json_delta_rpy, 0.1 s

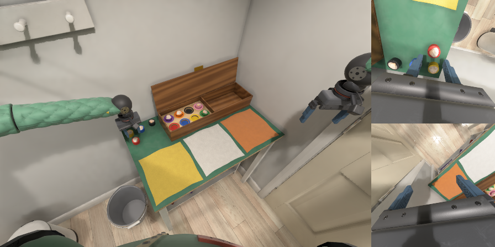R 562 -478 344, 0 0 -100, 0 100 0, 110. L 663 303 88, 0 0 -100, -53 85 0, 50. Base. Head 2 50. Camera 138 4 813, 64 2 -77, 4 -100 0

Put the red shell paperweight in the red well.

{"right": {"position": {"x": 0.4, "y": -0.3, "z": -0.3}}, "left": {"position": {"x": 0.1, "y": -0.3, "z": -14.5}}}
